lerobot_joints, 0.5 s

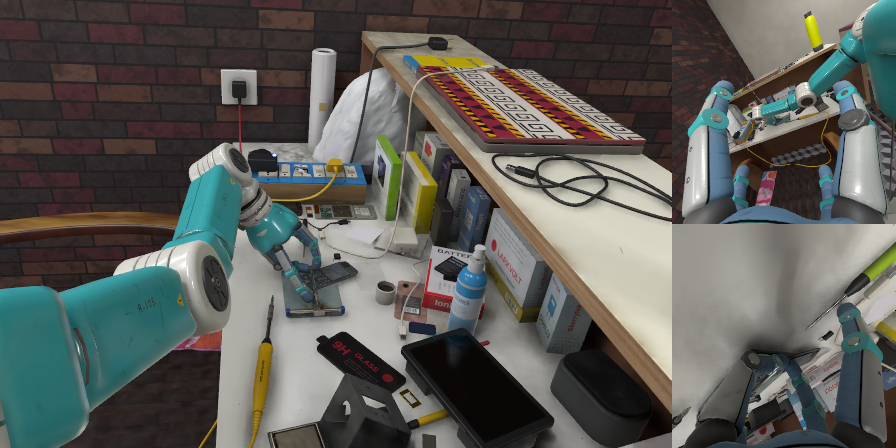R joints 56 25 2 40 -18 -94 88, 591 -534 14, -5 -63 -78, -9 -77 63, 1, tips 0 -3 119, 75 0 122, 0 11 125, -77 0 121. L joints 37 45 -15 137 -82 46 -85, 338 62 326, 8 -99 -7, -95 -10 31, 126, tips 0 73 123, 73 0 123, 0 -73 123, -73 0 123. Torso joints 362. Camera -131 -443 528, 85 -16 -51, -14 -99 7
{"right_j1.pos": 56.0, "right_j2.pos": 25.2, "right_j3.pos": 1.5, "right_j4.pos": 40.3, "right_j5.pos": -18.3, "right_j6.pos": -93.7, "right_j7.pos": 88.2, "right_grip.pos": 1, "right_thumb_x.pos": 0.0, "right_thumb_y.pos": -3.1, "right_thumb_z.pos": 119.4, "right_index_x.pos": 75.5, "right_index_y.pos": 0.0, "right_index_z.pos": 121.8, "right_middle_x.pos": 0.0, "right_middle_y.pos": 11.3, "right_middle_z.pos": 124.7, "right_ring_x.pos": -76.9, "right_ring_y.pos": 0.0, "right_ring_z.pos": 121.4, "left_j1.pos": 37.3, "left_j2.pos": 45.4, "left_j3.pos": -14.7, "left_j4.pos": 136.7, "left_j5.pos": -81.9, "left_j6.pos": 46.0, "left_j7.pos": -85.5, "left_grip.pos": 100, "left_thumb_x.pos": 0.0, "left_thumb_y.pos": 72.7, "left_thumb_z.pos": 123.1, "left_index_x.pos": 72.8, "left_index_y.pos": 0.0, "left_index_z.pos": 123.1, "left_middle_x.pos": 0.0, "left_middle_y.pos": -72.8, "left_middle_z.pos": 123.1, "left_ring_x.pos": -72.8, "left_ring_y.pos": 0.0, "left_ring_z.pos": 123.1, "t1.pos": 362.2}

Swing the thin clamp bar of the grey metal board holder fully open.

{"right_j1.pos": 49.0, "right_j2.pos": 24.2, "right_j3.pos": 0.1, "right_j4.pos": 49.7, "right_j5.pos": -21.3, "right_j6.pos": -91.5, "right_j7.pos": 93.7, "right_grip.pos": 0, "right_thumb_x.pos": 0.0, "right_thumb_y.pos": 16.6, "right_thumb_z.pos": 102.7, "right_index_x.pos": 75.4, "right_index_y.pos": 0.0, "right_index_z.pos": 121.5, "right_middle_x.pos": 0.0, "right_middle_y.pos": -27.9, "right_middle_z.pos": 88.7, "right_ring_x.pos": -75.3, "right_ring_y.pos": 0.0, "right_ring_z.pos": 122.2, "left_j1.pos": 37.9, "left_j2.pos": 45.3, "left_j3.pos": -15.2, "left_j4.pos": 136.5, "left_j5.pos": -82.4, "left_j6.pos": 46.0, "left_j7.pos": -85.0, "left_grip.pos": 100, "left_thumb_x.pos": 0.0, "left_thumb_y.pos": 72.7, "left_thumb_z.pos": 123.1, "left_index_x.pos": 72.8, "left_index_y.pos": 0.0, "left_index_z.pos": 123.1, "left_middle_x.pos": 0.0, "left_middle_y.pos": -72.8, "left_middle_z.pos": 123.1, "left_ring_x.pos": -72.8, "left_ring_y.pos": 0.0, "left_ring_z.pos": 123.1, "t1.pos": 361.6}
